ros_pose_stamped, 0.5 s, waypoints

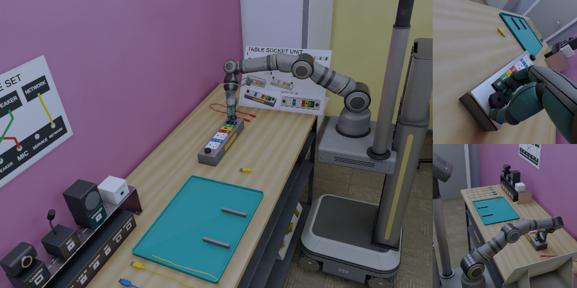R 563 168 69, 0 0 -100, -18 98 0, 33, tips 12 16 104, 20 62 105, 5 62 105. Base. Camera -51 1486 900, 40 -73 -56, -90 -42 -10
pose: {position: {x: 0.5629, y: 0.1682, z: 0.0693}, orientation: {x: -0.092, y: 0.996, z: -0.002, w: 0.001}}
gripper: {position: 0.0332}
thumb: {thumb_x: 0.0124, thumb_y: 0.0160, thumb_z: 0.1042}
index: {index_x: 0.0204, index_y: 0.0617, index_z: 0.1048}
middle: {middle_x: 0.0051, middle_y: 0.0619, middle_z: 0.1051}
base: {forward: 0.0000, left: 0.0000, turn_left: 0.000}

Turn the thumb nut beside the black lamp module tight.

pose: {position: {x: 0.5475, y: 0.1790, z: 0.0689}, orientation: {x: -0.090, y: 0.996, z: -0.002, w: 0.001}}
thumb: {thumb_x: 0.0122, thumb_y: 0.0160, thumb_z: 0.1042}
index: {index_x: 0.0203, index_y: 0.0613, index_z: 0.1048}
middle: {middle_x: 0.0050, middle_y: 0.0614, middle_z: 0.1051}
